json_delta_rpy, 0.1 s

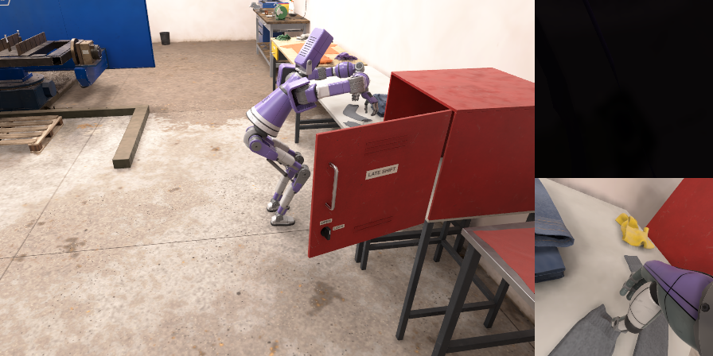R 564 -131 868, -1 1 -100, 59 -80 -1, 41, tips 15 19 125, 21 75 126, 4 75 125, -12 76 122. L 564 182 867, 0 0 -100, 38 93 0, 42, tips 15 -18 124, 21 -75 125, 4 -75 125, -12 -75 122. Base. Camera -467 -2408 1742, 13 86 -50, 99 -15 0

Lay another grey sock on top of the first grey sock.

{"right": {"position": {"x": 1.5, "y": -6.7, "z": 7.9}, "rotation": {"roll": 0.3, "pitch": 0.3, "yaw": 3.3}}, "left": {"position": {"x": -3.3, "y": -5.1, "z": 9.1}, "rotation": {"roll": 0.0, "pitch": -0.1, "yaw": 2.5}}}
